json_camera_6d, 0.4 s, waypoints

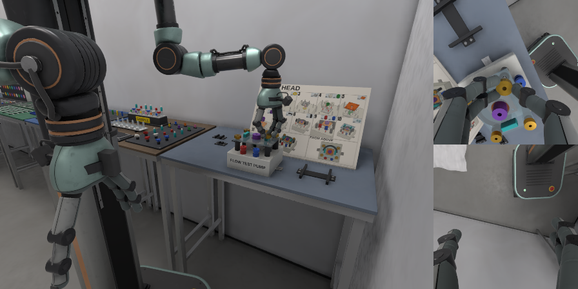R -168 129 337, 1 94 35, 23 -35 91, 126, tips 0 -75 146, 12 74 147, -12 74 147. L 167 -37 752, 1 94 35, -88 18 -44, 14, tips 0 16 145, 12 -16 146, -12 -15 146. Base. Camera 374, -2 -94 -35
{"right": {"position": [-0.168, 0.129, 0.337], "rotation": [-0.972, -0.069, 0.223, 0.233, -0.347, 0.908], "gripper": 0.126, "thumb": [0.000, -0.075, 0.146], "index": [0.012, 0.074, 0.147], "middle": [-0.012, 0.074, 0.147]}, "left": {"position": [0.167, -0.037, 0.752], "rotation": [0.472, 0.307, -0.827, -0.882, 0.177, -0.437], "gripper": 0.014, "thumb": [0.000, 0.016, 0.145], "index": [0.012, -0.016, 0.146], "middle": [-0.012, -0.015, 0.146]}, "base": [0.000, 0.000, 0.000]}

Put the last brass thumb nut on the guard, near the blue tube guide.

{"right": {"position": [-0.168, 0.129, 0.337], "rotation": [-0.972, -0.070, 0.223, 0.233, -0.347, 0.908], "gripper": 0.126, "thumb": [0.000, -0.075, 0.146], "index": [0.012, 0.074, 0.147], "middle": [-0.012, 0.074, 0.147]}, "left": {"position": [0.169, -0.027, 0.753], "rotation": [0.484, 0.303, -0.821, -0.875, 0.183, -0.448], "gripper": 0.000, "thumb": [0.000, 0.008, 0.141], "index": [0.012, -0.010, 0.144], "middle": [-0.012, -0.008, 0.144]}, "base": [0.000, 0.000, 0.000]}
